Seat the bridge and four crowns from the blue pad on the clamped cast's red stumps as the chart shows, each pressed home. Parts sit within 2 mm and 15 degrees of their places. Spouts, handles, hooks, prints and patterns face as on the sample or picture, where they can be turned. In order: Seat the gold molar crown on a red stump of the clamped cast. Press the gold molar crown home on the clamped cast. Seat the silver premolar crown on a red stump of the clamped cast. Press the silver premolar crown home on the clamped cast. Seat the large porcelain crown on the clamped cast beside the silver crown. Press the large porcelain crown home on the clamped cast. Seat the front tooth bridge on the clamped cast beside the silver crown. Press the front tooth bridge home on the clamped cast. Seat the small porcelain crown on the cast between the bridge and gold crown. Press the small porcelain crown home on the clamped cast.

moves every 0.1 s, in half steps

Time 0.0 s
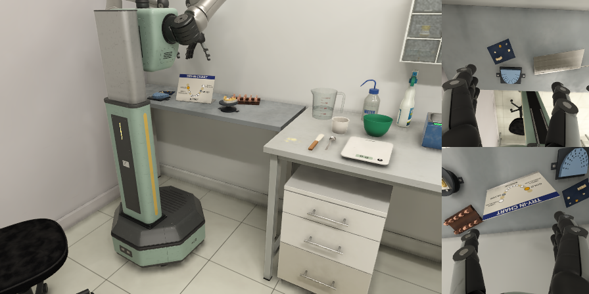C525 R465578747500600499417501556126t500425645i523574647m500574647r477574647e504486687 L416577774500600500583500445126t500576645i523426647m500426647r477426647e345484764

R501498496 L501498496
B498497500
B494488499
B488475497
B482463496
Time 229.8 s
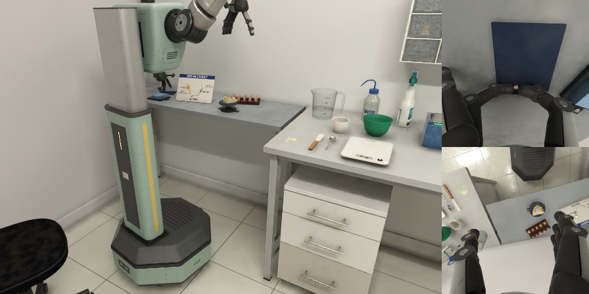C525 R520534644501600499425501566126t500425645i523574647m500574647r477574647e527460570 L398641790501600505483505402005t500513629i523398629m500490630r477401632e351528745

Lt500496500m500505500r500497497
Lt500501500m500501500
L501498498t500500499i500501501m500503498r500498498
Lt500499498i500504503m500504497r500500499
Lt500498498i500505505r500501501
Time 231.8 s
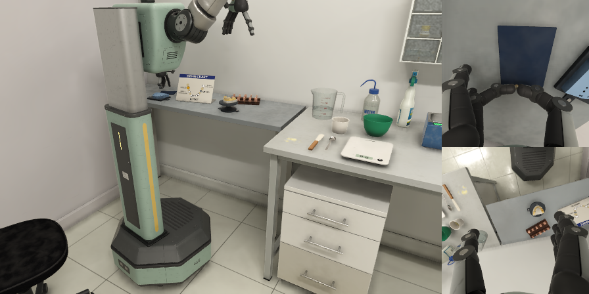C525 R520534644501600499425501566126t500425645i523574647m500574647r477574647e527460570 L398634790501600505483505402001t500512629i523419644m500493631r477422645e349525744

L520480489i500503501
L541460480500504500500i500502501m500508495
L559446470500520500500
L572436466500538500500i500501500e529472509
L576436461500550500500e539468511
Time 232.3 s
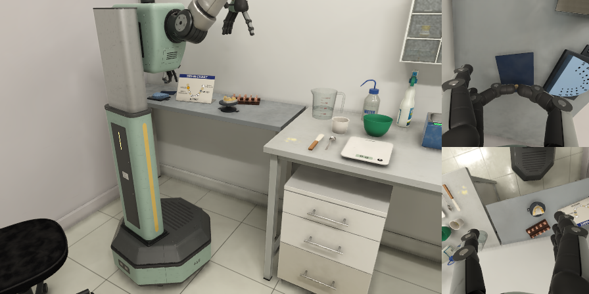C525 R520534644501600499425501566126t500425645i523574647m500574647r477574647e527461570 L412622784502600505464505407001t500512629i523422645m500493631r477422645e352521745

L578438460500556500500
L577442458500558500500
L581446455500560500500
L581452455497558501500
L583454454497558501500e561468509
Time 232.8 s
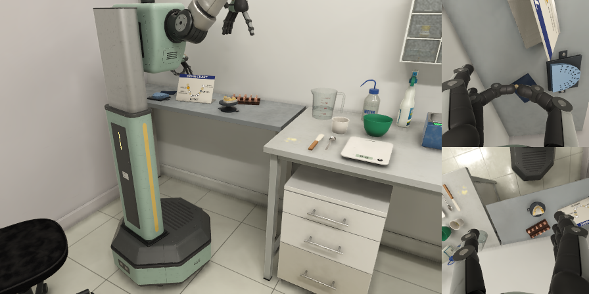C525 R520534644501600499425501566126t500425645i523574647m500574647r477574647e527461570 L434608773504600503421505439001t500512629i523422645m500493631r477422645e363514748

L582460451500558500500e564468506
L583462449500558500500e569474504
L584468445498558499500e573476501
L584472445498556499500e576476498
L585476444501546498500e578478495
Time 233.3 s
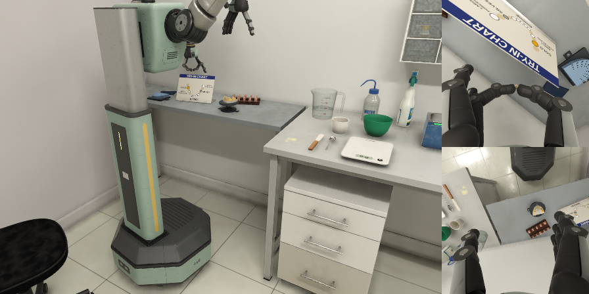C525 R520534644501600499425501566126t500425645i523574647m500574647r477574647e527460569 L456599759505600500401505488001t500512629i523422645m500493630r477422645e381506748

L586480442501534498500
L585486439500518500500
L585490437500506500500
L582496436
L579498432
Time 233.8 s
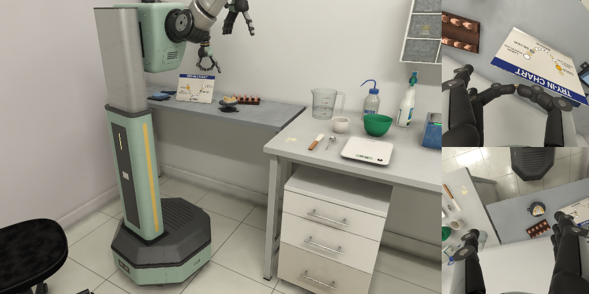C525 R520534644501600499425501566126t500425645i523574647m500574647r477574647e527460569 L480597742505600500400505499001t500512629i523422645m500493630r477422645e403504745

L577502432e582502473
L573506430e580500467
L571512425
L566518421
L558522420
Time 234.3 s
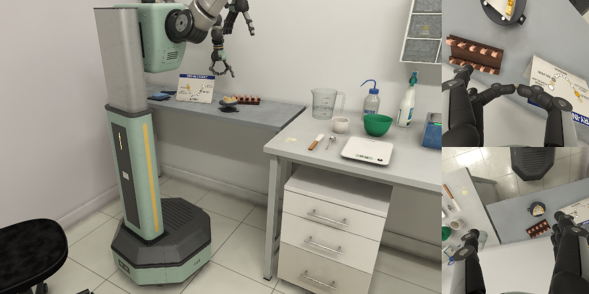C525 R520534644501600499425501566126t500425645i523574647m500574647r477574647e527461569 L499600722505600500400505499001t500512629i523422645m500493630r477422645e424506736

L551526415
L541532413
L531538411e554526461
L514542411e543528468
L500544414e531528476
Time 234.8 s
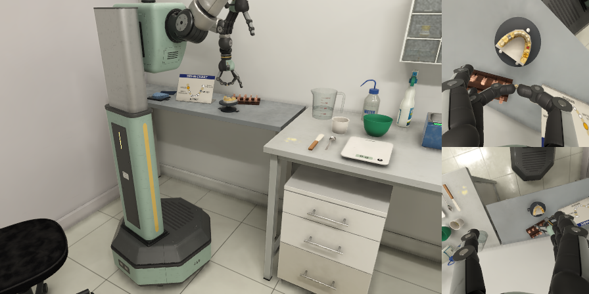C525 R521534644500600499425501566126t500425645i523574647m500574647r477574647e527460569 L508611698505600500400505499001t500512629i523422645m500493630r477422645e440513726

L487542426
L478538437
L481526456
L485516473
hold
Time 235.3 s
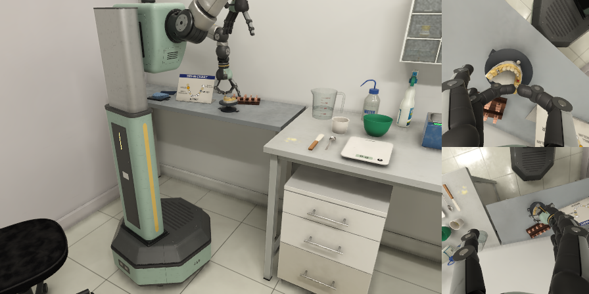C525 R520534644501600499425501566126t500425645i523574647m500574647r477574647e527460570 L504619685505600500400505499001t500512629i523422645m500493630r477422645e444519723

L494502498
hold
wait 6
L497498501
L495498502
hold
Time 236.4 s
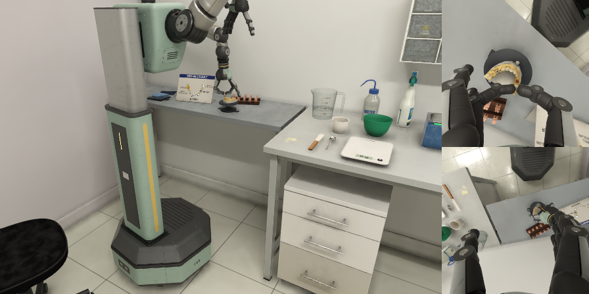C525 R520534644500600499425501566126t500425645i523574647m500574647r477574647e527460569 L504619685505600500400505499001t500512629i523422645m500493630r477422645e444520723

hold
hold
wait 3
L498506499
L498512499
L496510499
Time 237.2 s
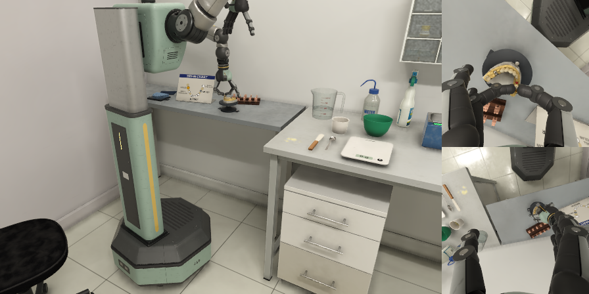C525 R520534644500600499425501566126t500425645i523574647m500574647r477574647e527460569 L504621685505600500400505499001t500512629i523422645m500493630r477422645e444521723

L498506499
L497504501
L497504501
hold
L498502499
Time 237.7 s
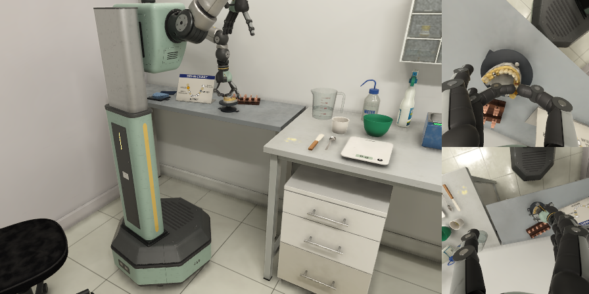C525 R520534644500600499425501566126t500425645i523574647m500574647r477574647e527460569 L504622685505600500400505499001t500512629i523422645m500493630r477422645e444522723

hold
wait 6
L496498500
hold
L496500500
L498502499
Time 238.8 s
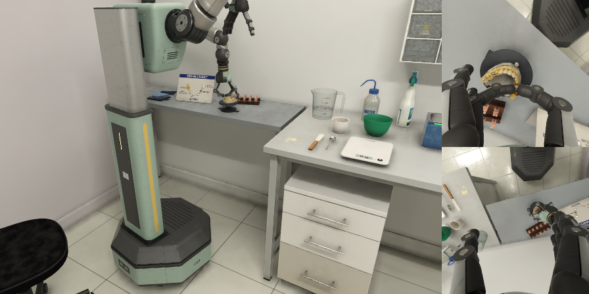C525 R520534644500600499425501566126t500425645i523574647m500574647r477574647e527460569 L504622686505600500400505499001t500512629i523422645m500493630r477422645e444522723

L498502499
L498502499
hold
L496500499
L496500499
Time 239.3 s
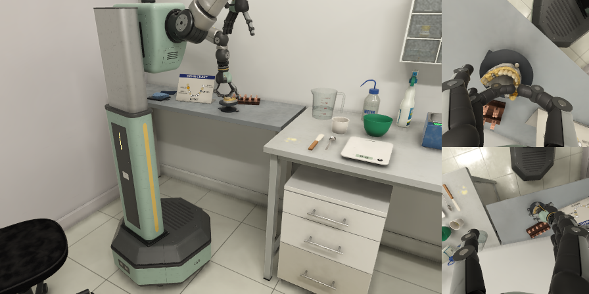C525 R520534644500600499425501566126t500425645i523574647m500574647r477574647e527460569 L504623685505600500400505499001t500512629i523422645m500493630r477422645e444523723

hold
hold
hold
hold
hold
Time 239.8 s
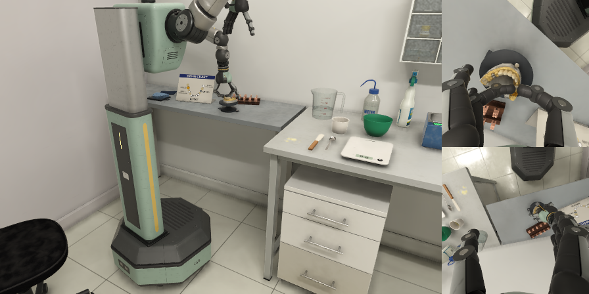C525 R520534644500600499425501566126t500425645i523574647m500574647r477574647e527460569 L504623685505600500400505499001t500512629i523422645m500493630r477422645e444523723

hold
Lt500497499m500504498
Lt500499500m500501500
Lt500501500m500499500
hold
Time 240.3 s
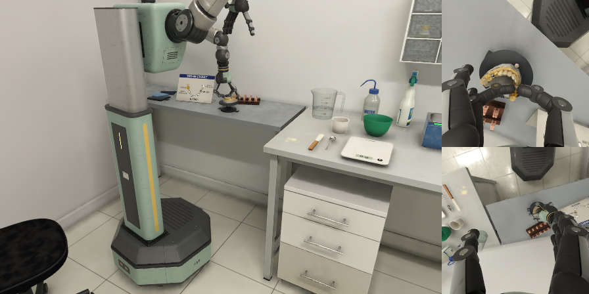C525 R520534644500600499425501566126t500425645i523574647m500574647r477574647e527460569 L504623685505600500400505499002t500512629i523422645m500492631r477422645e444523723

Lt500502500m500498500
Lt500502500
Lt500505500i500498499m500495500r500498499
Li500488494m500494500r500487493
Lt500503500i500483491r500486492
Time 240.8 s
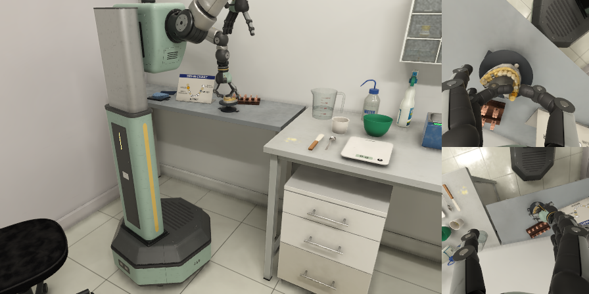C525 R520534644500600499425501566126t500425645i523574647m500574647r477574647e527460570 L504623685505600500400505499010t500516629i523419644m500488631r477419644e444523723

Li500484490r500486492
Li500488491r500487491
Li500492493r500490492
Li500493495
Lr500496496
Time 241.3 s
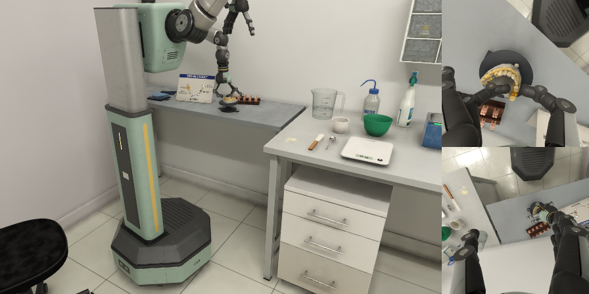C525 R520534644500600499425501566126t500425645i523574647m500574647r477574647e527460570 L504623685505600500400505499014t500517629i523400631m500485631r477402633e444523723

Lr500497498
hold
Lr500496496
hold
Lr500498498
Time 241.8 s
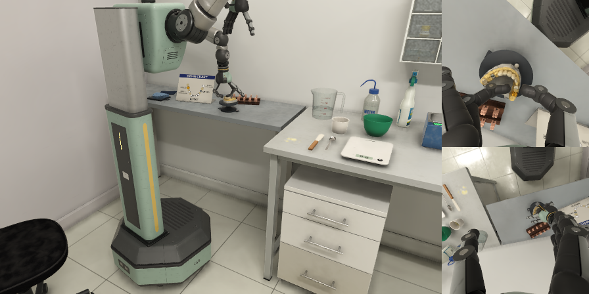C525 R520534644500600499425501566126t500425645i523574647m500574647r477574647e527460569 L504623685505600500400505499015t500517629i523398629m500485631r477398630e444523723

hold
hold
L497494501
L497492501
L498488499
L498486499
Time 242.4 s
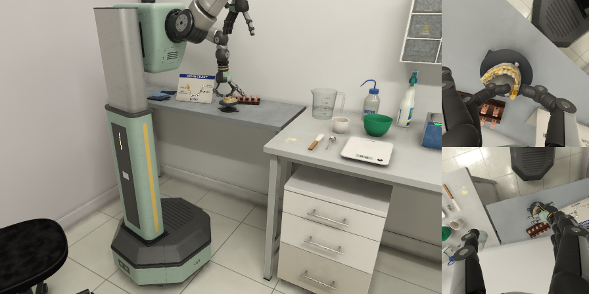C525 R520534644500600499425501566126t500425645i523574647m500574647r477574647e527460569 L504622685505600500400505499015t500517629i523398629m500485631r477397629e444522723

L504488500
L510492502
L513496501
L513500501
L507502499
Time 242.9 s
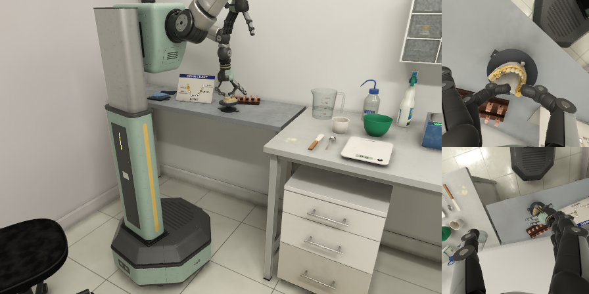C525 R521534644500600499425501566126t500425645i523574647m500574647r477574647e527460569 L507621686505600500400505499015t500517629i523398629m500485631r477397629e445521721

L503504499
L500506500
L497508501
L496506500
L496506500
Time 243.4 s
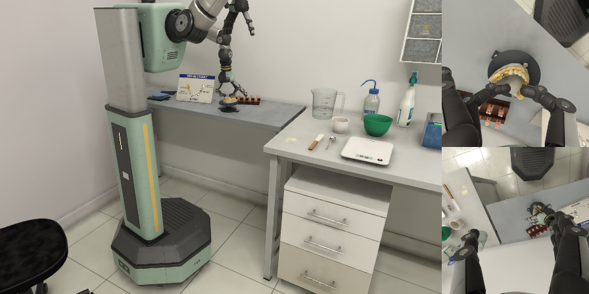C525 R520534644500600499425501566126t500425645i523574647m500574647r477574647e527460570 L508622686505600500400505499014t500517628i523398629m500485631r477397629e446523721

L496508499
L498510499
L498510499
L498512499t500502503
hold
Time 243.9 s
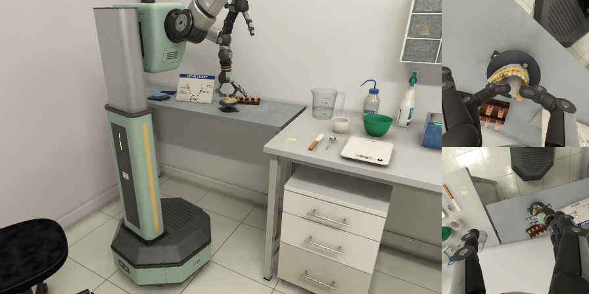C525 R520534644501600499425501566126t500425645i523574647m500574647r477574647e527460570 L508623686505600500400505499012t500515626i523398629m500485631r477397629e446523720

Lt500503504
Lt500504505
hold
Lt500505506
hold
Lt500505507
L496498500t500506507e499492504
L496486500
L496478500t500506505
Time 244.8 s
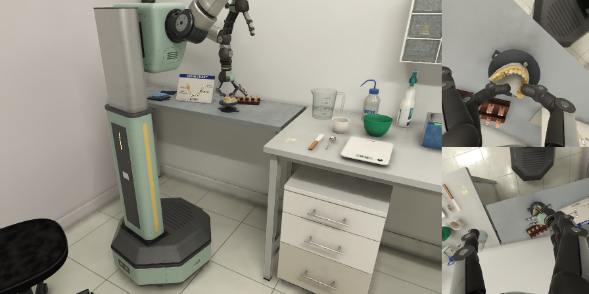C525 R521534644500600499425501566126t500425645i523574647m500574647r477574647e527460570 L508621686504600500400504499016t500519632i523398629m500485631r477397629e446521720

L496474499
L496480499t500499498
Lt500497496
Lt500496496
hold
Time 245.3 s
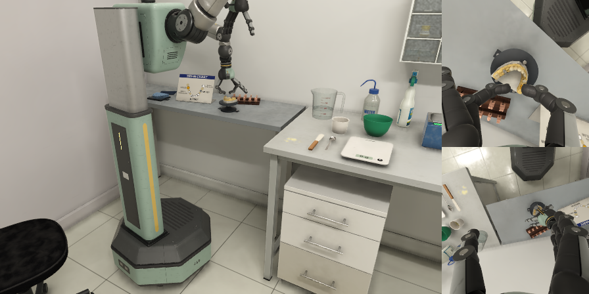C525 R520534644501600499425501566126t500425645i523574647m500574647r477574647e527460570 L508618686505600500400505499016t500518630i523398629m500485631r477397629e445519721

L497498501t500500499m500498500
L498486499t500505499m500494500
L498474499t500508500m500491500
L498462499501502498500t500511500m500489500
L498452499e496462499
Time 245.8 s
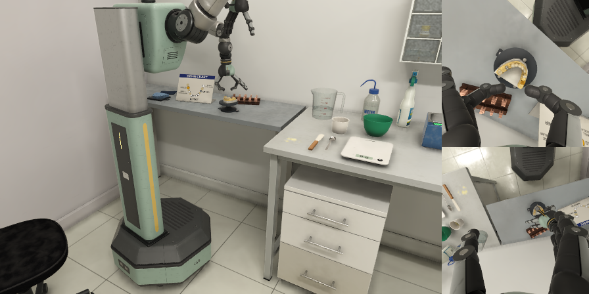C525 R520534644500600499425501566126t500425645i523574647m500574647r477574647e527460569 L508612685506600500400506500032t500526629i523398629m500475631r477397629e445517721

L500448500500500500500e499446491
L500450500e499454491
L499462497e498472495
L498474499t500501500
L497484501
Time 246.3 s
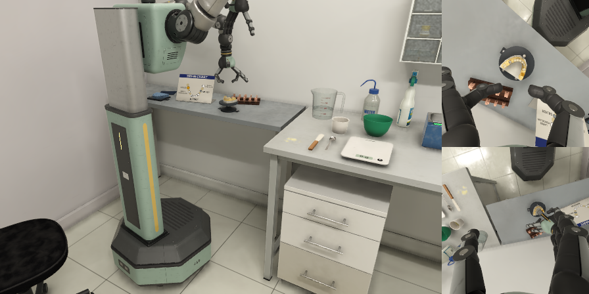C525 R520534644500600499425501566126t500425645i523574647m500574647r477574647e527461570 L508602685505600500400505500040t500530629i523398629m500472631r477397629e444507720

hold
hold
L498500499
hold
hold
hold
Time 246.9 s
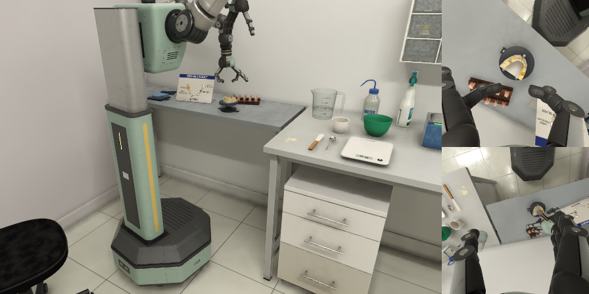C525 R521534644500600499425501566126t500425645i523574647m500574647r477574647e526461570 L508602685505600500400505500040t500530629i523398629m500472631r477397629e444506720

hold
hold
hold
hold
hold
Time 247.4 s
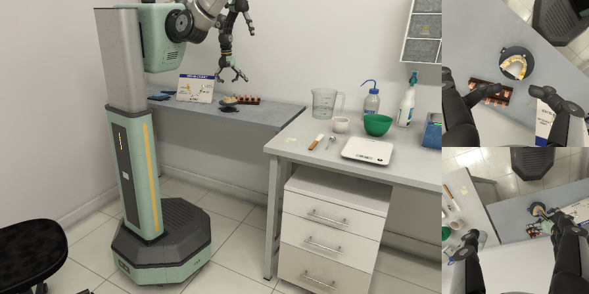C525 R520534644500600499425501566126t500425645i523574647m500574647r477574647e526461570 L508602685505600500400505500040t500530629i523398629m500472631r477397629e444506720

done
